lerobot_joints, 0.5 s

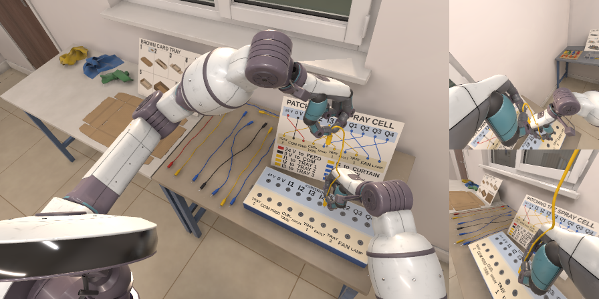R joints 60 50 -24 113 74 -76 15, 670 -213 198, -17 28 -94, 87 50 -1, 0, tips 24 47 134, 28 66 136, 9 54 86. L joints 113 13 -53 102 69 -93 55, 658 -186 515, -13 -23 -97, -87 50 0, 0, tips 25 -46 134, 28 -65 136, 9 -56 79. Torso joints 423. Base. Camera 165 -299 1084, 46 43 -78, 54 -83 -14
{"right_j1.pos": 60.3, "right_j2.pos": 49.8, "right_j3.pos": -23.5, "right_j4.pos": 113.4, "right_j5.pos": 74.1, "right_j6.pos": -76.0, "right_j7.pos": 14.5, "right_grip.pos": 0, "right_thumb_x.pos": 24.2, "right_thumb_y.pos": 46.6, "right_thumb_z.pos": 134.1, "right_index_x.pos": 27.5, "right_index_y.pos": 65.7, "right_index_z.pos": 136.5, "right_middle_x.pos": 8.8, "right_middle_y.pos": 54.0, "right_middle_z.pos": 85.9, "left_j1.pos": 113.0, "left_j2.pos": 13.1, "left_j3.pos": -52.6, "left_j4.pos": 102.1, "left_j5.pos": 68.6, "left_j6.pos": -93.4, "left_j7.pos": 54.7, "left_grip.pos": 0, "left_thumb_x.pos": 24.6, "left_thumb_y.pos": -45.6, "left_thumb_z.pos": 133.7, "left_index_x.pos": 27.7, "left_index_y.pos": -65.0, "left_index_z.pos": 135.9, "left_middle_x.pos": 8.8, "left_middle_y.pos": -56.3, "left_middle_z.pos": 78.7, "t1.pos": 422.7, "forward.pos": 0.0, "left.pos": 0.0, "turn_left.pos": 0.0}

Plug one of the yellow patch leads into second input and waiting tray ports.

{"right_j1.pos": 60.3, "right_j2.pos": 49.7, "right_j3.pos": -23.6, "right_j4.pos": 113.4, "right_j5.pos": 74.0, "right_j6.pos": -76.0, "right_j7.pos": 14.6, "right_grip.pos": 0, "right_thumb_x.pos": 24.7, "right_thumb_y.pos": 51.5, "right_thumb_z.pos": 131.5, "right_index_x.pos": 28.5, "right_index_y.pos": 60.0, "right_index_z.pos": 133.6, "right_middle_x.pos": 8.8, "right_middle_y.pos": 54.1, "right_middle_z.pos": 80.0, "left_j1.pos": 109.2, "left_j2.pos": 18.7, "left_j3.pos": -51.3, "left_j4.pos": 106.5, "left_j5.pos": 69.2, "left_j6.pos": -92.7, "left_j7.pos": 52.6, "left_grip.pos": 0, "left_thumb_x.pos": 24.4, "left_thumb_y.pos": -50.5, "left_thumb_z.pos": 131.6, "left_index_x.pos": 28.7, "left_index_y.pos": -59.6, "left_index_z.pos": 132.4, "left_middle_x.pos": 8.8, "left_middle_y.pos": -56.4, "left_middle_z.pos": 78.8, "t1.pos": 422.6, "forward.pos": -0.2, "left.pos": 0.0, "turn_left.pos": 0.0}
